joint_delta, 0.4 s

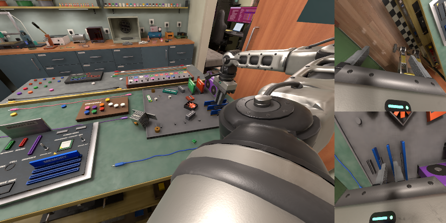R joints 72 118 -87 89 -81 76 -76, 172 -647 73, 0 1 -100, 73 -69 0, 19. L joints 135 68 -106 94 -71 115 -151, 380 384 317, 0 0 -100, 0 -100 0, 110. Torso joints 414. Base. Head -55 40. Camera 89 -70 437, 44 -63 -64, -82 -57 0

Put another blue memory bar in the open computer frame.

R499495491459509495462500
